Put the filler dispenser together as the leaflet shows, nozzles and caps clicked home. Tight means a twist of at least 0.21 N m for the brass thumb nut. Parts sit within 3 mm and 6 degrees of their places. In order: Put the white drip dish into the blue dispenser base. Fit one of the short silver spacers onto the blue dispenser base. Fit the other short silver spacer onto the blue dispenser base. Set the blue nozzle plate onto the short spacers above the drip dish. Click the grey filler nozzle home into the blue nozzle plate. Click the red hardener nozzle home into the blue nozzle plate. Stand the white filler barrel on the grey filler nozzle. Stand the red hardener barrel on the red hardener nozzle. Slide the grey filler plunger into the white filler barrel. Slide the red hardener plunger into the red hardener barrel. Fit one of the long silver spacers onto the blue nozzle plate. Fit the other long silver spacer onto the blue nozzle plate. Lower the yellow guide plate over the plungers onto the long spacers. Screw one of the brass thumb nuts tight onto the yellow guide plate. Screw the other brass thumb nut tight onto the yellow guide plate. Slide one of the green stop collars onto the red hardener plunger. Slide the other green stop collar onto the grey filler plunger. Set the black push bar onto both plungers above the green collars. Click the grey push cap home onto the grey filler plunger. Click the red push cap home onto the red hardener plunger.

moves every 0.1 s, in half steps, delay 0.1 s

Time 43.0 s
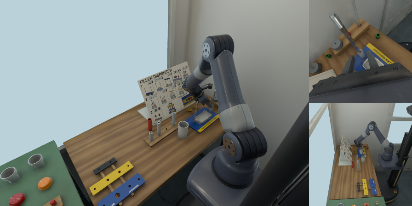C538 R584670464566574512518501402042e560560407

R475396487500498500500
R465402480500498500500
R450410471500496500500
R436424463500496500500
R428438457
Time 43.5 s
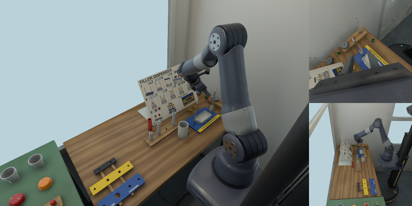C538 R574646458566574515521501402042e560549392

R420452454500498500500
R414462452500496500500
R412470451
R411474449500498500500
R409474448500496500500
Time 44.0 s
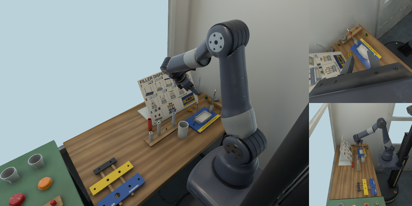C538 R551635445565574516523501403042e554544380

R412474448
R412476448499498502500
R411476449497496500500
R409474451
R411476449500498500500
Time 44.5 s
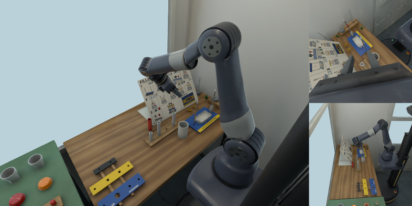C538 R526628430564574518527500404042e546544373

R411476449500496500500
R409476448
R411482449500498500500
R409490448500496500500
R415510450499496502500
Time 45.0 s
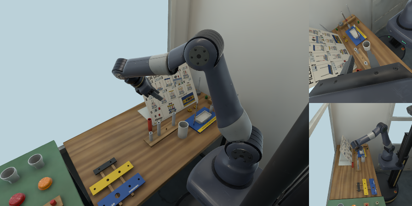C538 R501622416564574520530501405042e535548369

R420534454499498502500
R434560461500496500500
R451582472500496500500
R470596483
R486604492499496502500
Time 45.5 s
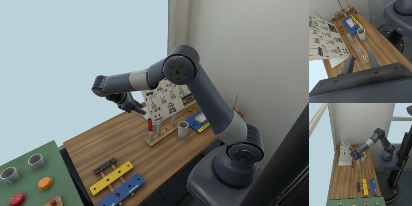C538 R482640405563574523533500406042e517561367

R498606496
R501608498500496503500
R503598500
R503582500500496500500
R503556500
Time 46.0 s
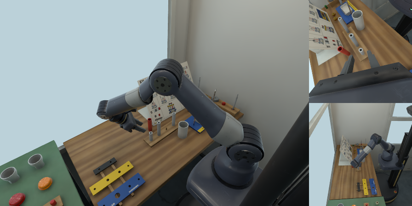C538 R481667405562574525536500407042e507572369

R502526501
hold
hold
hold
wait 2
R507496500
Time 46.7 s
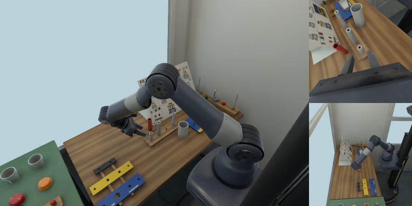C538 R481670405562574525537500407042e506574370

hold
hold
hold
R517516507500500503500
R532534514
R541542515
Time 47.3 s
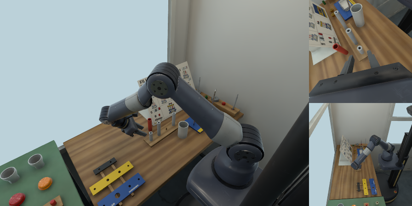C538 R482672405562575525537501407042e507573370

R539542514
R533536512
R524526508
R514512505
hold
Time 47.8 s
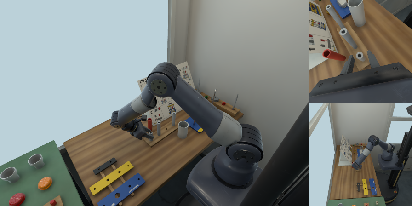C538 R491682409562575525537501407042e507575374

hold
R501498498500500500460
R503498500500502500460
R503500500500500500462
hold
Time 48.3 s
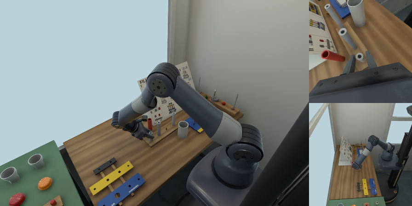C538 R491682409562575525536501407024e507575374

hold
hold
hold
hold
R503474500499502502506
R503446500499500502500
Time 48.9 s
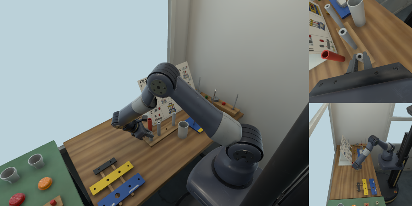C538 R491682409562575525537501407017e507575374

R509422502500498500500
R514406505501496498500
R525400511500494500500
R535404513500494500500
R550410519500494500500
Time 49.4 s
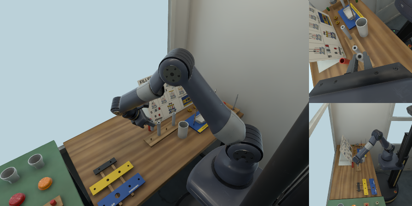C538 R495659411560575527540501408018e517562371

R562420523501494498500
R573432529501494498500
R581444532500494500500
R588456535500492500500
R593464536500492500500
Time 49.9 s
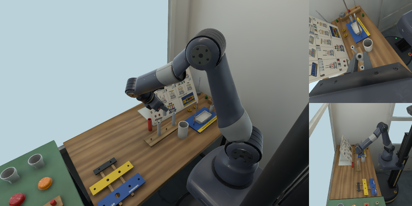C538 R514640418558575531545501411018e536548368

R592472537501494498500
R592476537501494498500
R593478536500494500500
R594478537500494500500
R594482537501494498500
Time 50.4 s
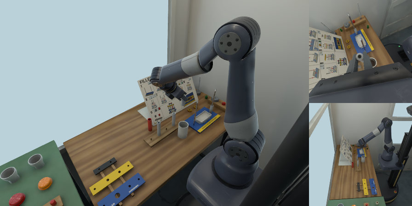C538 R539634429557575534551501414018e555540365

R588488535501494498500
R570500529500494500500
R549510521500496500500
R525510511
R508504503
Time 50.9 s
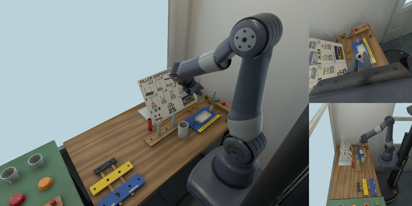C538 R558633437556574537555501416018e565537362

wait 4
R500500500
hold
R500500500
hold
hold
R500512500502498501490
R500526500
R500540500
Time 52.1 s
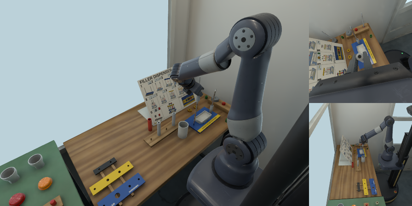C538 R558634437555574538555501417018e564537363

R500552500
R500568500
R500578500
R500582500
R500584500500500500500
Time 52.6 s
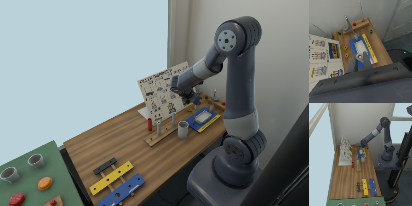C538 R557653437555574538555502417017e554543376

R500582500
R500580500
R500578500
R500574500
R500556500
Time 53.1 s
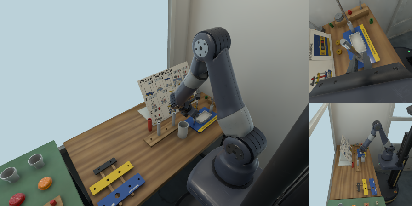C538 R557674437555574538555501417017e544553389

R500536500
R500516500
hold
hold
R500502500499500502516
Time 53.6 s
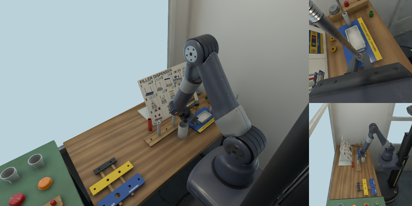C538 R557682438556574538556501417017e540559395

hold
hold
hold
R493484492
R474462481
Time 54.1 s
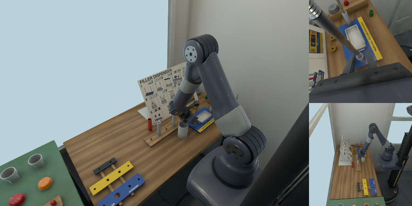C538 R557683438555574538556501417033e540559395

R466446462502500501540
R471440439500500500540
R478440422500500500540
R480446413499500502532
R472456410494500508500
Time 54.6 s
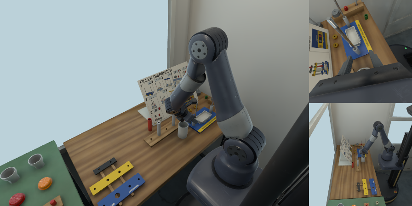C538 R549669425555574538556502417057e542549379

R455470412489498515500
R438482415487498518500
R426492418486498519500
R420500424485498521500
R417504427485498521500
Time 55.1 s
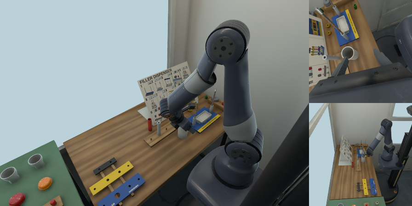C538 R534662399542585531558502418080e548541360

R415504430486498519500
R413502429486498519500
R413502429485498521500
R416502428485498521500
R416502428485498521500
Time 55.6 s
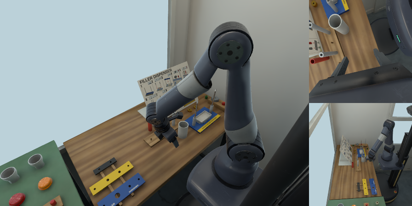C538 R513663381527594522559502419080e546541355

R413502429485498521500
R412502428485498521500
R412502428483498520500
R413502429483498520500
R413502429485498521500
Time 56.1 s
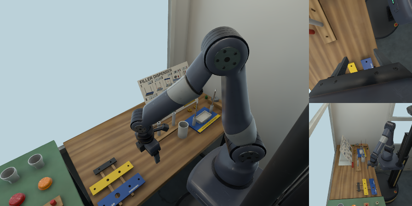C538 R490663361509599508561501421080e541542350

R416506428486496519500
R416516428486496519500
R425536437485498521500
R439564451483498520500
R458578469484498518500
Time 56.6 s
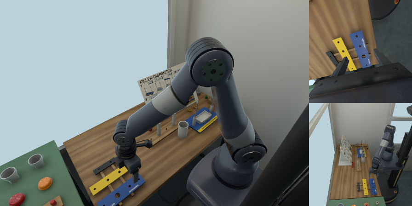C538 R468667341492600495563501423080e530548345

R478578486488498516500
R492556497492500514500
R499526502
R500506503499500502500
hold
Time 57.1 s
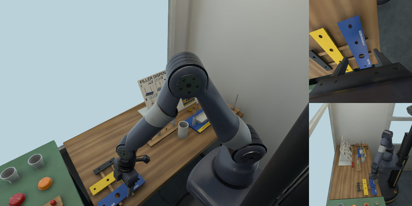C538 R461683336480597485564501423080e519555346

hold
R495524496
R488548493498502499500
R488550493
R492538497
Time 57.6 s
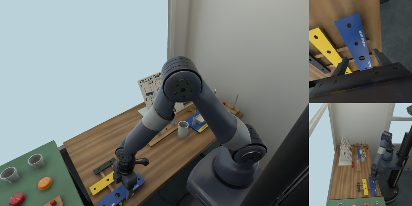C538 R459690335481597485564500423080e513561345

R498520499
hold
hold
R501498498499500502460
R500498500499500502460
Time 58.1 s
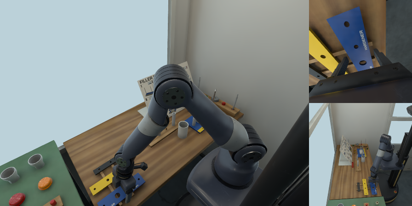C538 R459694335481597485564500423080e511563345

R502498501500500500460
R502498501500500500460
R503498500500500500460
R502498501500500500490
R502498501500500500490
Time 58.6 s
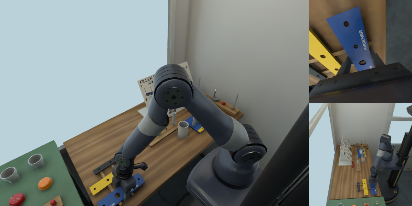C538 R458694335481597484564500423057e511563345

R502498501500500500490
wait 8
R512466507500500500505
R527436517
R550430537
R569444551
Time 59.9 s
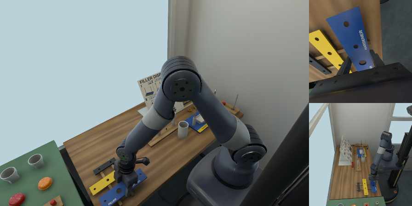C538 R464684339481597484564500423057e520555348

R582454558500498500500
R583458559
R584458562
R582460560
R584460562
